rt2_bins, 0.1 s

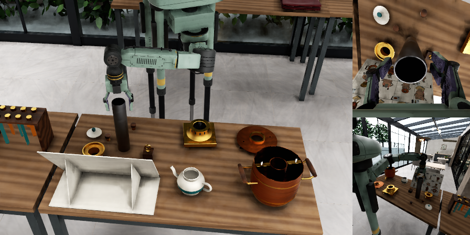R 500 -439 244, 0 0 -100, 17 99 0, 84. Base. Camera 1785 -615 1243, -73 24 -64, 32 95 0

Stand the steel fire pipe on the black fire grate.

0 128 128 128 128 128 128 157 128 128 128
